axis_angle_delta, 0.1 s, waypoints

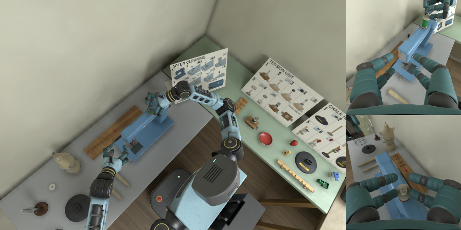R 528 -117 301, 41 71 -57, 86 -50 0, 17, tips 19 -17 109, 19 16 109, -19 19 110, -19 -18 110. L 463 137 316, 47 -67 -57, -82 -58 0, 38, tips 19 27 131, 19 -27 131, -19 -27 131, -19 27 131. Base. Camera 207 194 1290, 19 -35 -92, -72 -68 12

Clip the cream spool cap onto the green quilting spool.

right position: -0.1 0.0 -0.3; rotation: -0.12 0.22 0.97 0.6; gripper: 1.7; thumb: 0.0 0.0 0.0; index: 0.0 0.0 0.0; middle: 0.0 -1.9 -1.6; ring: 0.0 2.0 -1.6
left position: 0.0 0.0 0.0; rotation: -0.95 -0.32 -0.02 0.1; gripper: 3.9; thumb: 0.0 0.1 0.0; index: 0.0 -0.1 0.1; middle: 0.0 0.0 0.0; ring: 0.0 0.0 0.0
base: -0.1 0.0 0.1
